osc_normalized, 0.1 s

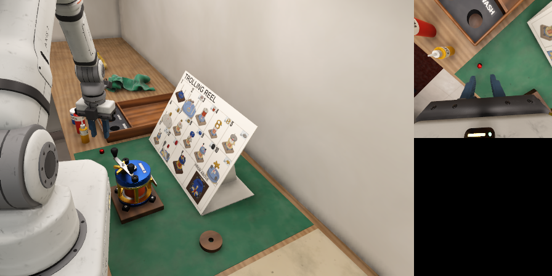R 120 514 892, 0 0 -100, 94 -34 0, 33. Base. Camera 241 -365 1450, 23 80 -55, 97 -23 7

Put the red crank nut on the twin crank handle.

[-0.009, 0.016, -0.066, -0.004, -0.001, 0.040, 0.40, 0.000, 0.000, 0.000]
